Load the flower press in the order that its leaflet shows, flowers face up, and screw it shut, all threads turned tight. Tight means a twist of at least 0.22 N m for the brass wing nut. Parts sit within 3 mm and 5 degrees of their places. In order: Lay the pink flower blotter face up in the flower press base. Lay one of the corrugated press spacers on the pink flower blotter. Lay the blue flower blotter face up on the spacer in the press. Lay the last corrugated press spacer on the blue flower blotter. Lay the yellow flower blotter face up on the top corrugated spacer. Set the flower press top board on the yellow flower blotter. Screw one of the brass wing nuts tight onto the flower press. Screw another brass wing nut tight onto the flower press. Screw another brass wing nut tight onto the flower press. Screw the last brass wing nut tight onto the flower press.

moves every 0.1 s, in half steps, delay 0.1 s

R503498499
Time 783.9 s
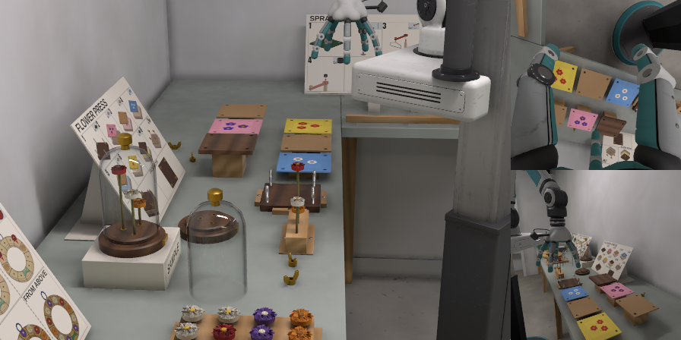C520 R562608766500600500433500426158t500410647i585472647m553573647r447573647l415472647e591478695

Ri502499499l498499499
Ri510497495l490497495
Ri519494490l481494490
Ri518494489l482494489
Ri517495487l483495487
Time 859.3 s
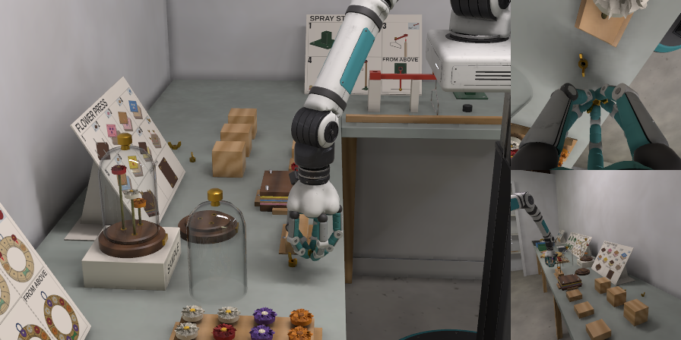C520 R529667588499600500582500443013t500488644i512494644m509512645r490512645l488494644e575532640

R592480574501474498500
R585480580501474498500
R573480590501474498500
R556478599503472499500
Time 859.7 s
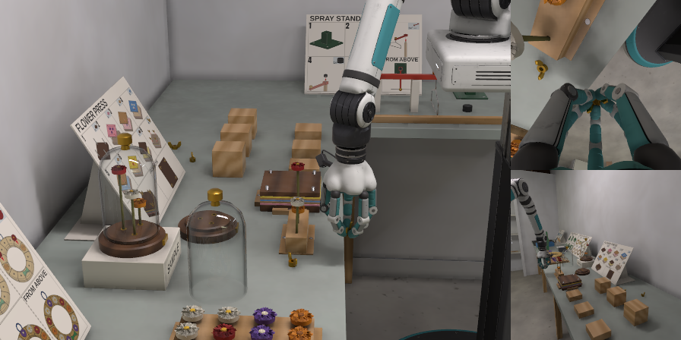C520 R548663604500600499592500461013t500488644i512494644m509512645r490512645l488494644e582515645

R531476608502472501500i491508494m489488491r511488491l510507494
R508476612500474500500
R483478611501474498500
R463480608503474499500
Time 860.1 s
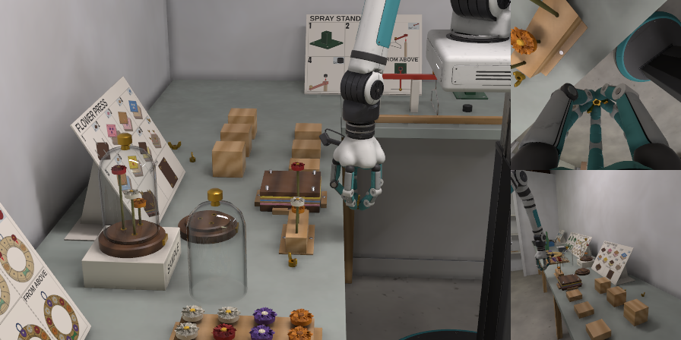C520 R553658628500600499598500480013t500488644i512494644m509513645r491512645l488495644e584503655

R452480604502474501500m490486489
R445480599500474500500
R447482593502476501500
R453484583502478501500
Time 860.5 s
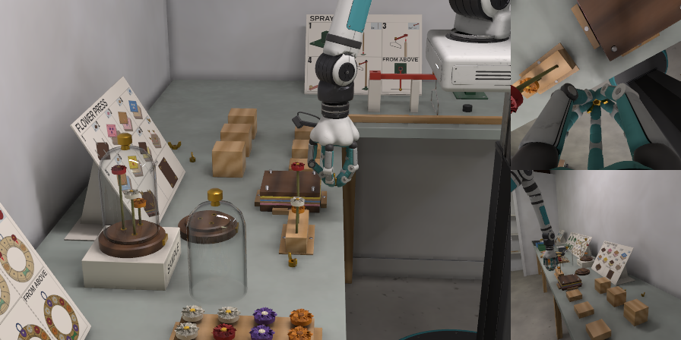C520 R541654650500600499600500500013t500488644i512494644m509513645r491512645l488495644e578498670

R463490567502480501500
R472496551502482501500
R483504532502488501500
R492508516500492500500
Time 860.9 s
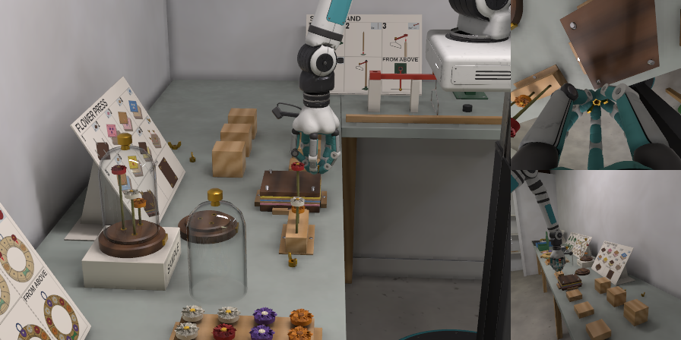C520 R533652663500600500599500514013t500488644i512494644m509513645r491512645l488495644e574497679

R498506506
R501500503t500506497i491509494r511487490l509508494
hold
hold
R504512501
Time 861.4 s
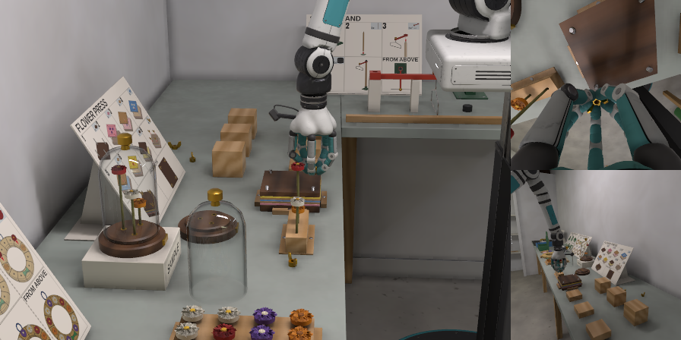C520 R533654664500600500599500516013t500488644i512494644m509513645r491512645l488495644e572498680

R504528501
R502532501
R502528501499500502500
R504520501
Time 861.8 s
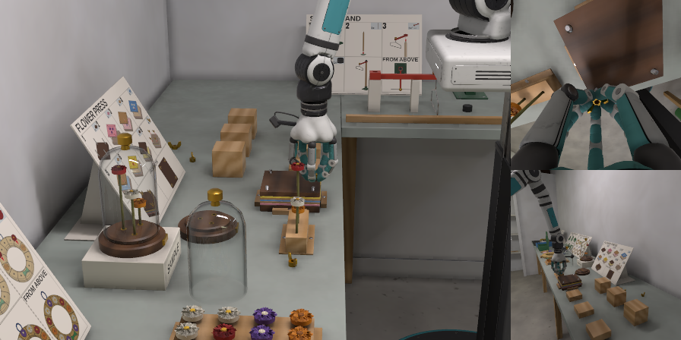C520 R533659664500600500599500516013t500488644i512494644m509513645r491512645l488495644e569502679

R502512501
R501508503
R501506503
hold
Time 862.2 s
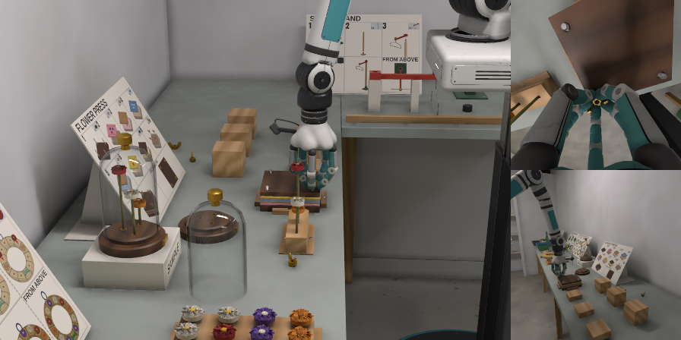C520 R533662664500600500599500516013t500488644i512494644m509513645r491512645l489495644e567505678

Ri492510493m491486490r511487489
hold
Rt500504497i494509495m492488492r510489491l506506495
Rt500501499i497508497m494490494r508492493l503505497
R504500501m493489493
R502502501500508500500t500502499m493488493
R501502503500544500500t500503498i496509496m492488492r509491493l504506497
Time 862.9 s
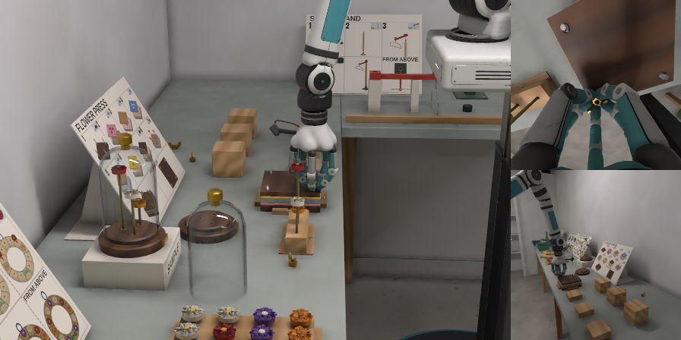C520 R533663664500600500599500516013t500487644i512494644m509513645r491512644l488495644e567505678

R503502503500582500500t500505498i493510495m491486491r510489492l507506496
R503502503500598500500t500507496i492511494m489485489r511487491l508506495
R503502503500602500500
R505502504500604500500m490486490
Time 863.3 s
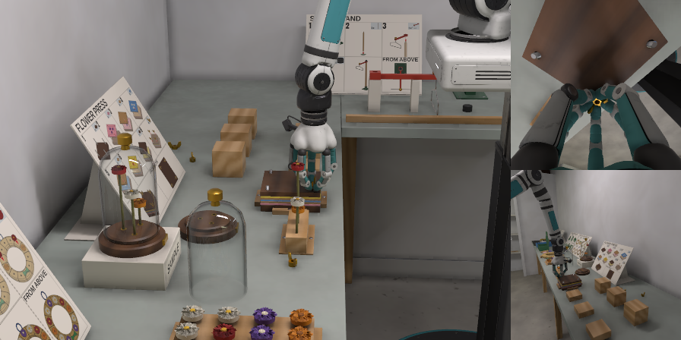C520 R533663665500600500591500458012t500488644i512494644m509513645r491512644l489495644e567505678

R505502504499604502500r511488490
R505502504497604501500
R506502502498604499500
R506502502500604500500
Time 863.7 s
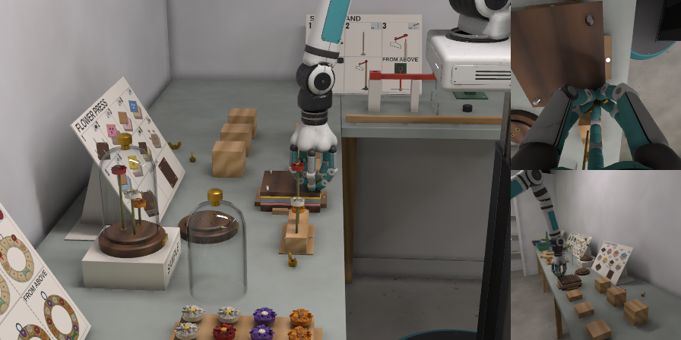C520 R533663665499600499535500406012t500488644i512494644m509513645r491512644l489495644e567505678

R506500500500604500500
R506500500498604499500
R506500500498604499500
R506500500500604500500i492512494
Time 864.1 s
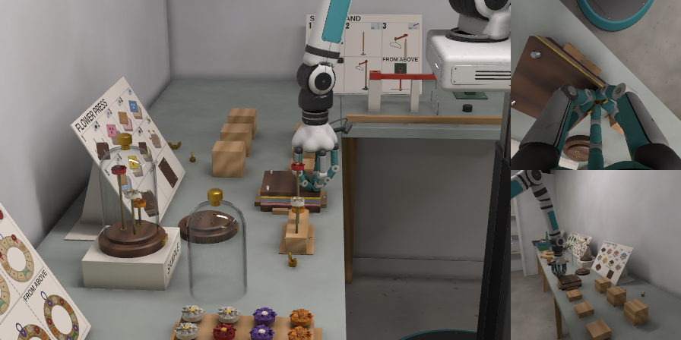C520 R533663665500600499459499409012t500488644i512494644m509513645r491512644l489495644e567505678

R504500500500604500500
R504500500500604500500
R503500499498604499500
R503500499498604499500
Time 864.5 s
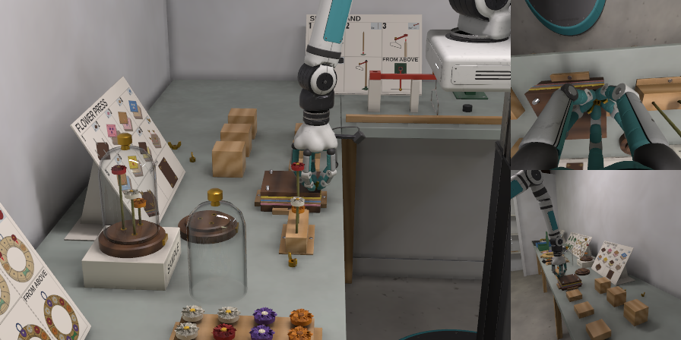C520 R534663665499600500406499465012t500488644i512494644m509513645r491512645l489495644e567505678

R503500499500604500500
R501500498500604500500
R501498498498604499500
R501498498498604499500i493513493l507505495
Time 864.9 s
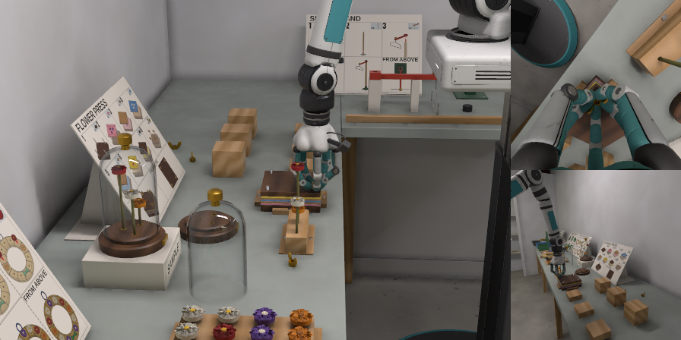C520 R534663664500600500409500541012t500488644i512494644m509513645r491512645l489495644e567505677

R500498500500604500500
R500498500500598500500
R500498500500562500500
R499498502500522500500
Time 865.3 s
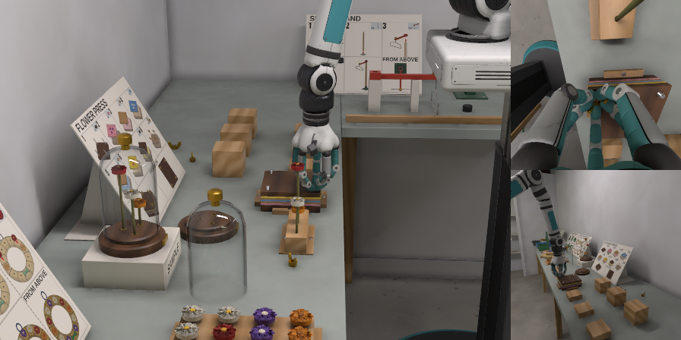C520 R534663664500600500459500591012t500488644i512494644m509513645r491512645l489495644e567505677

Rt500503498i497509497m494490494r509493494l501504499
hold
Rt500503498i496505497m495491494r507494495l501503499
Rt500501499i499503499m498496498r503497498l501501499
Rt500501500i500501500m499500500r500499500l500500499
R504498501t500500499i501501500m500501500r499500500l500501500
R504496500t500500499i501501500l500501500
R504484500
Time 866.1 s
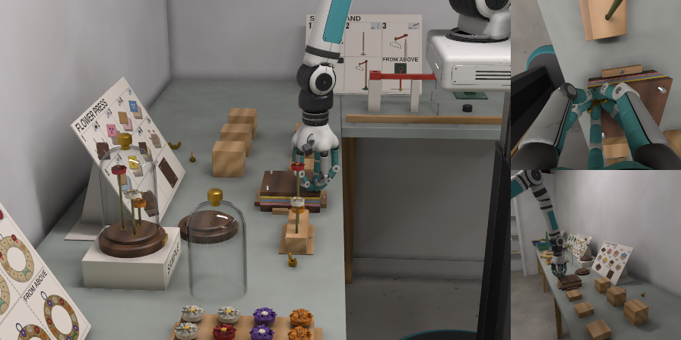C520 R534663664500600500463500593015t500486644i513493644m510514646r490513645l487494644e567505677

R502470501500496500500r501499499
R500466504499464502500m499498499
R501474509500424500500
R502484507500404500500t500498501i501500500m501500500l498500500
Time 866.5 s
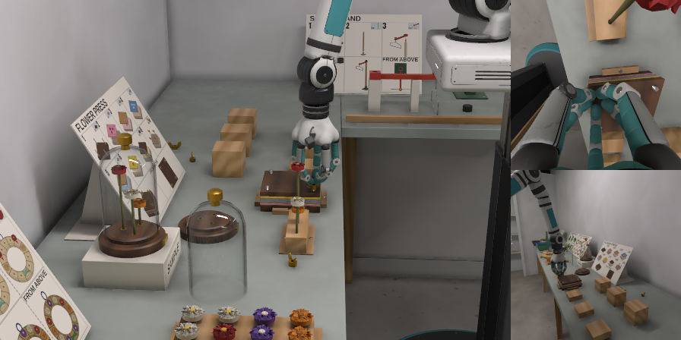C520 R533658664499600500452499588015t500486643i514494644m510514645r490513645l487495644e570501678

R500492504500398500500t500497502i502500501m501501501r499501501l497500501
R501498503500396500500t500496503i503500502r499502502l496499502
R500498500500396500500t500497502i503500502m501501501
R502498501500396500500t500498501r499502501l497500501
